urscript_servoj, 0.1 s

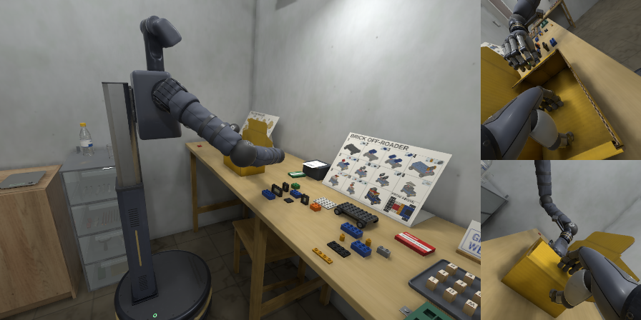R joints 45 42 -65 80 141 -51 -104, 514 -83 83, 13 61 -78, -6 79 61, 45, tips 15 17 124, 21 78 125, 4 77 125, -13 78 122, -27 79 109. L joints 47 33 -64 85 82 -60 -50, 505 78 17, 1 0 -100, -7 100 0, 56, tips 16 -11 124, 21 -82 125, 4 -84 125, -13 -86 122, -28 -88 109. Torso joints 809. Base. Camera -94 -1082 477, 44 84 -32, 89 -45 3
servoj([0.7811, 0.7416, -1.1396, 1.3882, 2.4655, -0.8930, -1.8067]) # right
rq_move(134) # right
set_thumb([0.015, 0.017, 0.124]) # right
set_index([0.021, 0.078, 0.125]) # right
set_middle([0.004, 0.077, 0.125]) # right
set_ring([-0.013, 0.078, 0.122]) # right
set_little([-0.027, 0.079, 0.109]) # right
servoj([0.8143, 0.5788, -1.1112, 1.4882, 1.4357, -1.0431, -0.8641]) # left
rq_move(105) # left
set_thumb([0.016, -0.011, 0.124]) # left
set_index([0.021, -0.082, 0.125]) # left
set_middle([0.004, -0.084, 0.125]) # left
set_ring([-0.013, -0.086, 0.122]) # left
set_little([-0.028, -0.088, 0.109]) # left
set_torso([0.809])
set_base([0.000, 0.000, 0.0000])

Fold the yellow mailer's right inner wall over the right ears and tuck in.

servoj([0.8353, 0.7199, -1.2003, 1.4095, 2.3565, -0.8153, -1.7560]) # right
rq_move(133) # right
set_thumb([0.015, 0.016, 0.125]) # right
set_index([0.021, 0.079, 0.125]) # right
set_middle([0.004, 0.077, 0.126]) # right
set_little([-0.027, 0.080, 0.109]) # right
servoj([0.7876, 0.5698, -1.1139, 1.4399, 1.4504, -1.0227, -0.9198]) # left
rq_move(94) # left
set_thumb([0.015, -0.009, 0.125]) # left
set_index([0.021, -0.085, 0.125]) # left
set_middle([0.004, -0.085, 0.125]) # left
set_little([-0.027, -0.088, 0.109]) # left
set_torso([0.808])
